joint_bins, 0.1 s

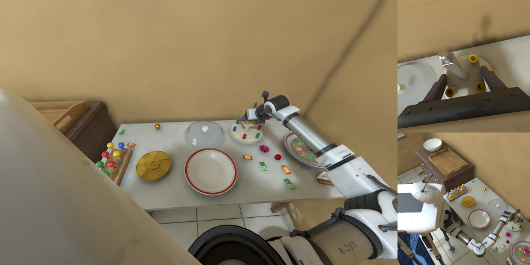R joints 45 89 -82 101 -103 60 20, 861 131 891, 51 39 -77, 62 -78 1, 79. Torso joints 536. Base. Head 34 44. Camera 238 46 1332, 60 40 -69, 56 -83 0

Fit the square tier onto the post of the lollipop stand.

128 127 127 128 127 127 128 159 128 128 128 128 128 128
